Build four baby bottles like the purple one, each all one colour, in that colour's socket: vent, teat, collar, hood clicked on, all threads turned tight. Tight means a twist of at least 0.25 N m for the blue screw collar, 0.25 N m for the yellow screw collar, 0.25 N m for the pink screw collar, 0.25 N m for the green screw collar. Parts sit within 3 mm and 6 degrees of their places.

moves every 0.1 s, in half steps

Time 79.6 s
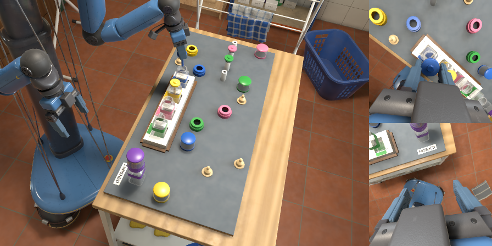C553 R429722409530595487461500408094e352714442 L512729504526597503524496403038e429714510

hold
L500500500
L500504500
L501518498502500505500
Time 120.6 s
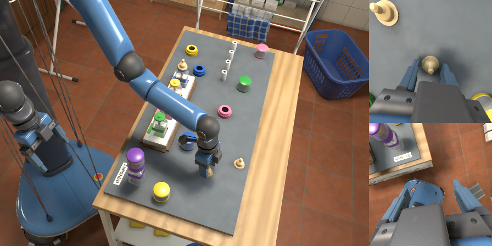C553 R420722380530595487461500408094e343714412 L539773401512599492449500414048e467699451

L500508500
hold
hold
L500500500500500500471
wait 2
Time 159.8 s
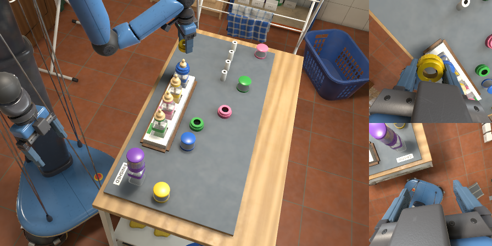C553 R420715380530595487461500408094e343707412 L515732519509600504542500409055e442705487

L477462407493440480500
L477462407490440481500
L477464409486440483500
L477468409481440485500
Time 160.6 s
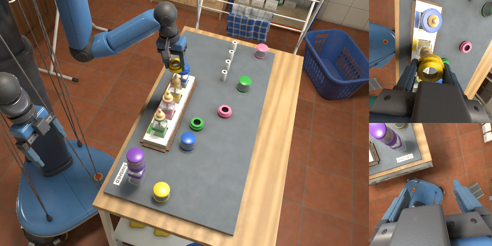C553 R419715380530595487461500408094e343707412 L506727482518598501594483472055e425707480

L500540496498496512500
L501514498500500504500
L500500500
hold
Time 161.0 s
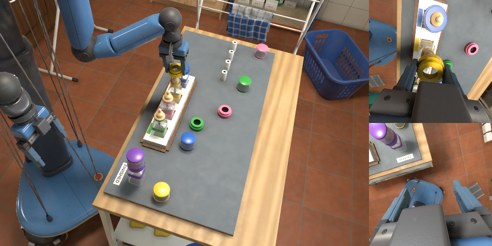C553 R420715380530595487461500408094e343707412 L506731482514599500595487473055e426707480

L497502501499500502500
L500520500499500506500
L502540501499500513500
L502550501499500518500
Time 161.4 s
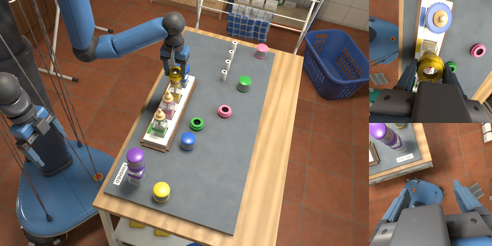C553 R419715380530595487461500408094e343707412 L506737482506600500596494473055e427707480

L502550501499500518500
L500538500
L498526499501500503500
L498522499
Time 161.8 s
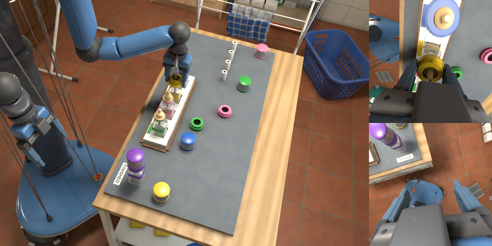C553 R420715380530595487461500408094e343707412 L506745482500600500596500473055e429707480

L497520501
L499512502
hold
hold
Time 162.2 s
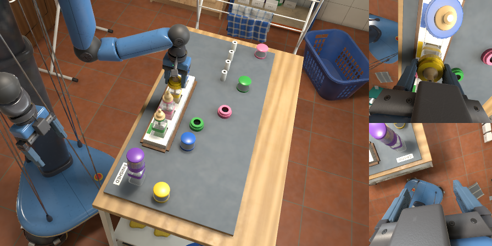C553 R420715380530595487461500408094e343707412 L506747482500600500596500473055e428707480

hold
L500500500500542500500
L500500500500584500500
L500500500500598500500
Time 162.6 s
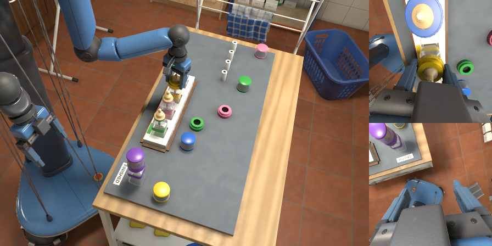C553 R419715380530595487461500408094e343707412 L506748482500600500577500437055e428707480

L500500500500598500500
L498500499499598502500
L498500499500598500500
L498500499500600500500
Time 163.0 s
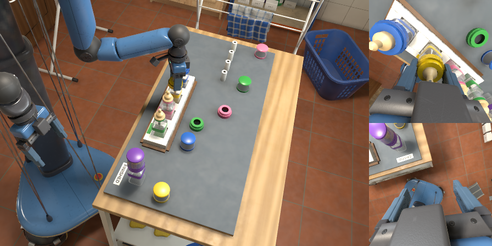C553 R420715380530595487461500408094e343707412 L506748482501600500513500401055e428707480

L498498499499600502500
L500500500499598502500
L500500500500598500500
L498498499500600500500
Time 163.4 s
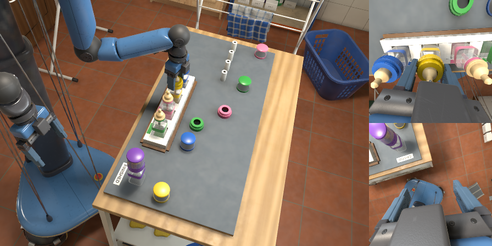C553 R420715380530595487461500408094e343707412 L507748482500600500440500420055e429707480

L498500499500598500500
L498500499500598500500
L498500499499600502500
L498498499499600502500
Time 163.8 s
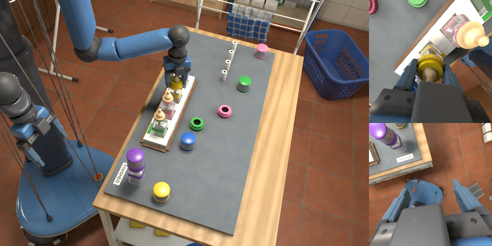C553 R420715380530595487461500408094e343707412 L507748482500600500401500483055e428707480

L498498499500598500500
L498500499500598500500
L498500499499600502500
L500500500499600502500
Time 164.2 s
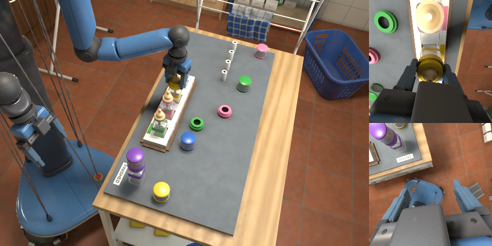C553 R420715380530595487461500408094e343707412 L507748482500600500417500556055e428707480

L500500500499598502500
L498498499500598500500
L497498501498592499512
L497498501498556499500
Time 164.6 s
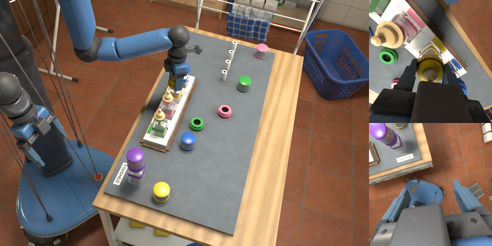C553 R420715380530595487461500408094e343707412 L506748482501600500472500596055e428707480

L498498499500520500500
hold
L500500500499500502500
hold
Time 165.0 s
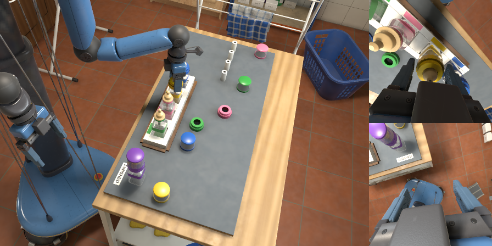C553 R419715380530595487461500408094e343707412 L506748482500600500476500597067e428707480

L500500500500492500500
L500500500500454500500
L500498500500414500500
L500498500500398500500
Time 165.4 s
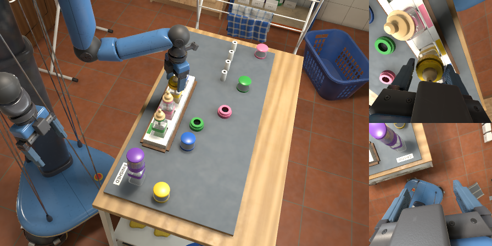C553 R420715380530595487461500408094e343707412 L506748482500600500444500583067e428707480

L500500500500396500500
L500500500500396500500
L500500500500396500500
L500500500500394500500
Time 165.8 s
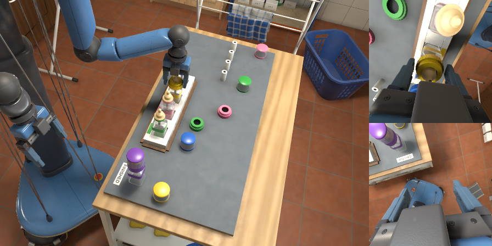C553 R420715380530595487461500408094e343707412 L506748482500600500400500507067e428707480

L500500500500394500500
L500498500500396500500
L500498500500396500500
L500500500500394500500
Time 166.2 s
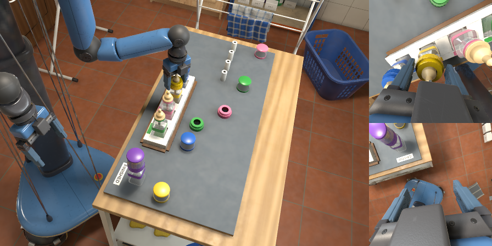C553 R419715380530595487461500408094e343707412 L506748482501600500426501433067e428707480

L500500500499394502500
L500500500499396502500
L499500502500396500500
L499500502500394500500
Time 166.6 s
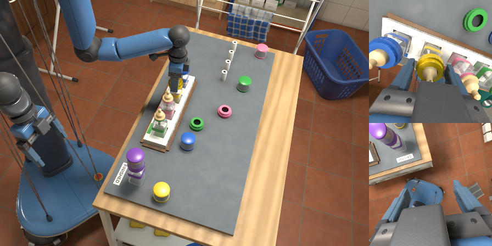C553 R420715380530595487461500408094e343707412 L506748482500600500498500400067e428707480

L500498500500394500500
L500498500500396500500
L500500500500396500500
L498500499500394500500
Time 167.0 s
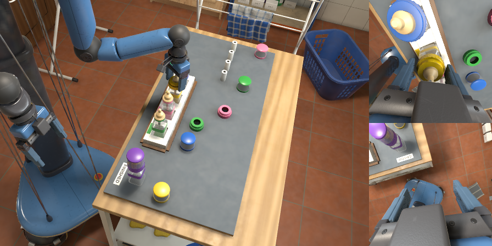C553 R419715380530595487461500408094e343707412 L506748482500600500571500430067e429707480

L498500499500394500500
L500500500500396500500
L500500500500396500500
L500498500500396500500
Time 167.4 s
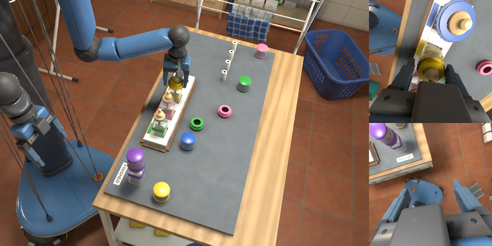C553 R420715380530595487461500408094e343707412 L506748482500600500600500503067e428707480

L500498500500396500500
L500500500500394500500
L500500500500394500500
L500500500500394500500
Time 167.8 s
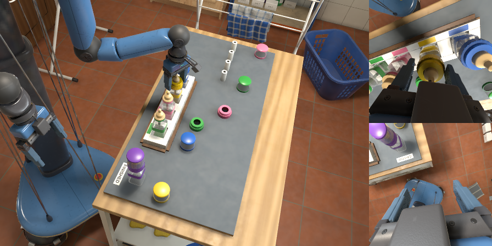C553 R420715380530595487461500408094e343707412 L506748482500600500574500567067e428707480

L500500500500402500500
L500500500500440500500
L500500500500480500500
hold
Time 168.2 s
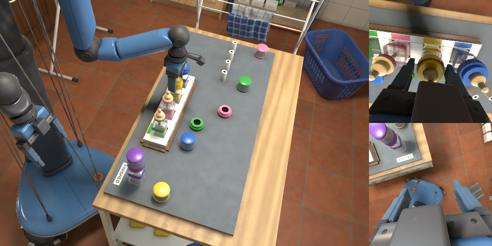C553 R420715380530595487461500408094e343707412 L506748482500600500535500594067e428707480

L500498500500500500477
hold
hold
hold
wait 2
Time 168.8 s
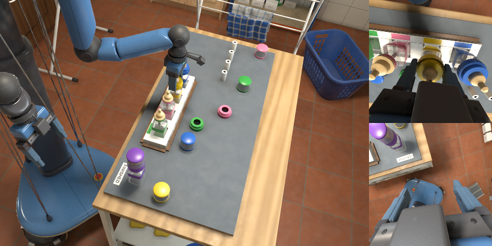C553 R420715380530595487461500408094e343707412 L506748482500600500535500594055e428707480

hold
hold
L500500500500546500500
L500500500500590500500
L500500500500602500500
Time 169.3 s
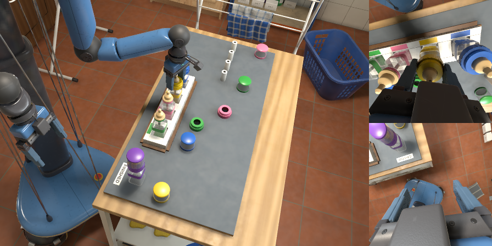C553 R420715380530595487461500408094e343707412 L506748482500600500571500570055e429707480

L500500500500602500500
L500500500498602499500
L498502499498604499500
L498502499498604499500
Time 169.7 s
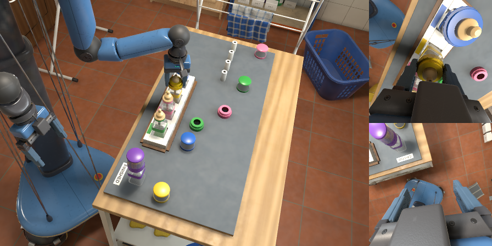C553 R420715380530595487461500408094e343707412 L506748482500600500600500498055e428707480

L498502499500604500500
L501502498500604500500
L499502497500602500500
L498502499497602501500
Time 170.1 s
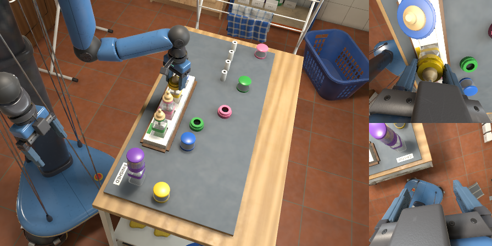C553 R420715380530595487461500408094e343707412 L506748482500600501569500428055e428707480

L498502499497604501500
L498502499497604501500
L499502497499604502500
L499502497499604502500
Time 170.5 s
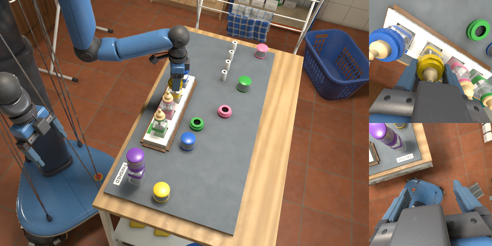C553 R419715380530595487461500408094e343707412 L507748482500600501496501400055e428707480

L498502499497602501500
L498502499497602501500
L497502498499604502500
L497502498499604502500
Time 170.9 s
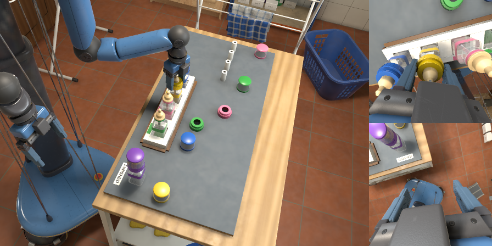C553 R420715380530595487461500408094e343707412 L507748482501600501426501433055e428707480

L498502499499604502500
L498502499499604502500
L498502499499602502500
L498502499499602502500
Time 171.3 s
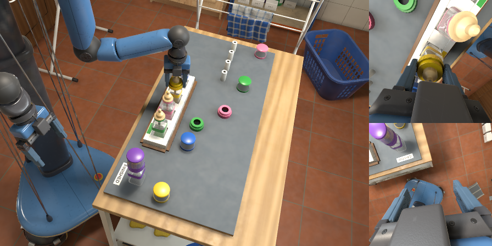C553 R419715380530595487461500408094e343707412 L507749482501600500400501506055e428707480

L497502501499604502500
L497502501499604502500
L498502499501598503500
L498502499501566503500
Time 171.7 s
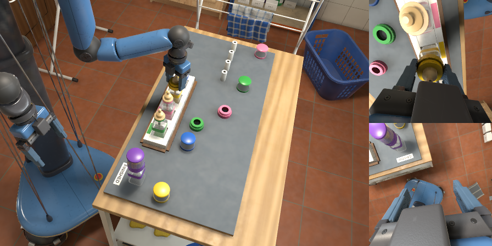C553 R419715380530595487461500408094e343707412 L507749482501600500430501572055e428707480

L497502501499534502500
L497502501499520502500
L497502501501518503500
L498500499502518501500
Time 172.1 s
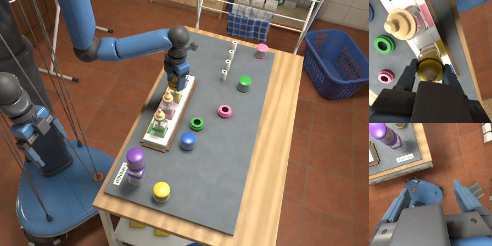C553 R419715380530595487461500408094e343707412 L507749482501600499443501582055e428707480

L499500502502518501500
L499502502501518503500
L499502502501520503500
L499500502502520501500
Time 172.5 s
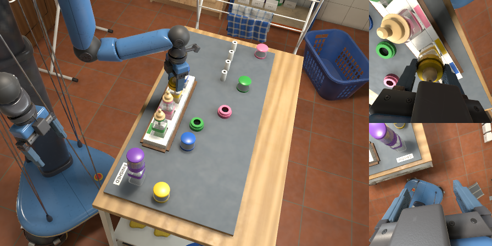C553 R419715380530595487461500408094e343707412 L506749482500600499454501589055e428707480

L499500502502520501500
L500500500500498500500
hold
hold
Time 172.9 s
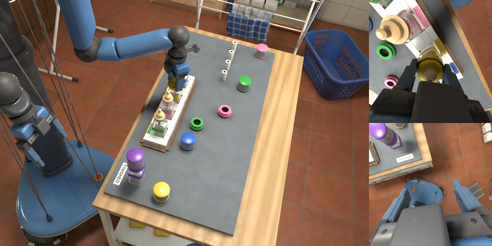C553 R419715380530595487461500408094e343707412 L506749482500600499454501589055e428707480

hold
hold
L502500501500498500516
hold
hold
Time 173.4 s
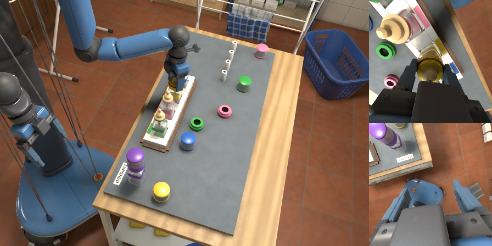C553 R419715380530595487461500408094e343707412 L507749482500600499453501588055e428707480

hold
hold
hold
L500490500
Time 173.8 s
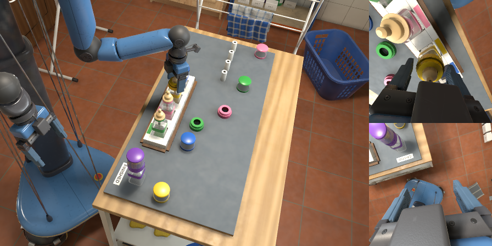C553 R420715380530595487461500408094e343707412 L507749482500600499453501588071e428707480

L500460500501500498500
L510436503503494495500
L535436511502476488500
L563454519500458488505
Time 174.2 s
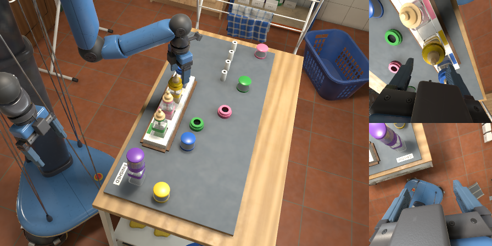C553 R419715380530595487461500408094e343707412 L512736483507600501442503582071e432707480

L580490524497448501500
L590520523496442511500
L593532513499438511500
L591532498499436506500
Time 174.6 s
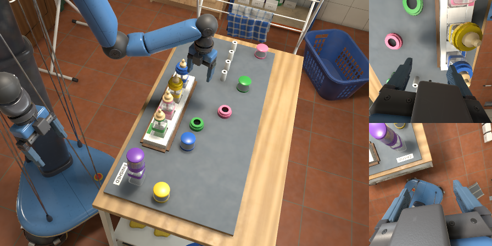C553 R420715380530595487461500408094e343707412 L529739487501600500415500553076e452703482

L585532479499436502500
L581532463501436498500
L578532447501436498500
L573538440501440498500
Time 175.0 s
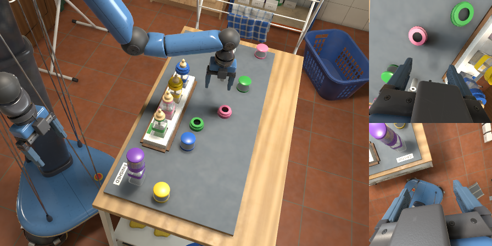C553 R419715380530595487461500408094e343707412 L550748478499600500400499500076e469696480

L562556443501448498500
L548572456499460497500
L526574473499478497500
L508562491499492497500
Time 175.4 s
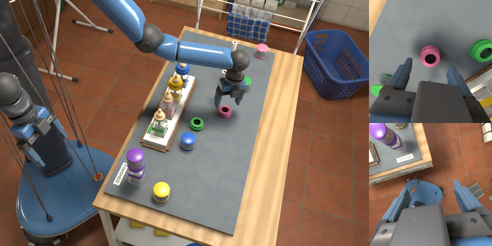C553 R420715380530595487461500408094e343707412 L559763471499600500403499475076e480689476

L499532497
hold
L498500499500500500500
hold
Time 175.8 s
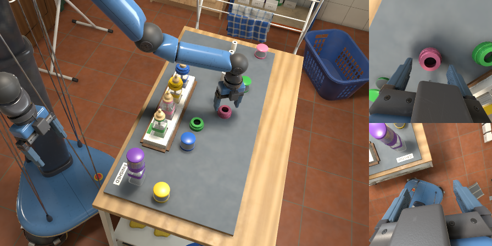C553 R419715380530595487461500408094e343707412 L559765471500600500403500474076e481688476

hold
hold
L500524500500482500500
L500548500500466500500
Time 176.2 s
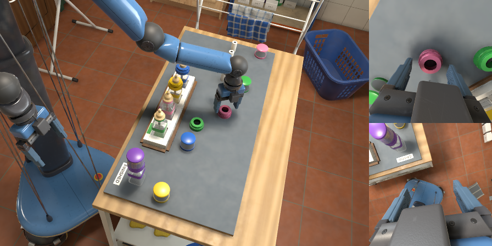C553 R419715380530595487461500408094e343707412 L559769470499600500406500465076e482688476

L500546500500466500500
L502532501499474497467
L500516500
L500504500500496500500
